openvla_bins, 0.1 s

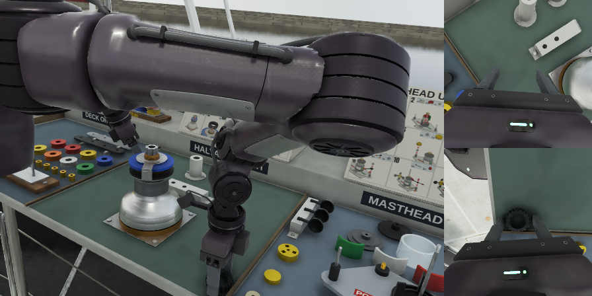R -3 253 683, -8 93 37, 38 -32 87, 62. L -242 22 1030, 31 81 50, 39 37 -84, 80. Base. Camera 501, 8 -93 -37

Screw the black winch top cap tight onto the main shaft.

128 128 128 128 128 128 96 128 128 128 128 128 128 186 128 128 128
